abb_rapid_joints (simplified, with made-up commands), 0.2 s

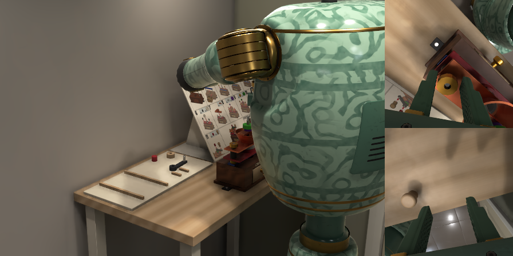R joints 35 40 -27 95 96 -132 -125, 464 -334 112, 1 0 -100, 31 -95 1, 46. L joints 74 -5 -88 80 105 -109 172, 394 -95 140, 0 0 -100, -79 61 1, 31. Torso joints 396. Base. Camera -888 939 697, 81 -49 -32, -52 -85 0
T_ROB_R: MoveAbsJ [34.7,40.0,-27.0,95.3,96.0,-131.7,-125.2], v10, fine, tool0;
T_ROB_R: g_MoveTo 45.9;
T_ROB_L: MoveAbsJ [74.1,-4.5,-88.0,80.0,104.9,-109.5,171.9], v10, fine, tool0;
T_ROB_L: g_MoveTo 31.2;
Set_torso [395.7];
Set_base [0.0,0.0,0.0];

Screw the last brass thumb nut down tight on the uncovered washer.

T_ROB_R: MoveAbsJ [34.5,39.9,-26.8,95.3,95.8,-131.7,-125.4], v10, fine, tool0;
T_ROB_L: MoveAbsJ [91.0,-6.5,-108.2,80.4,114.6,-84.8,172.9], v500, fine, tool0;
Set_torso [396.5];
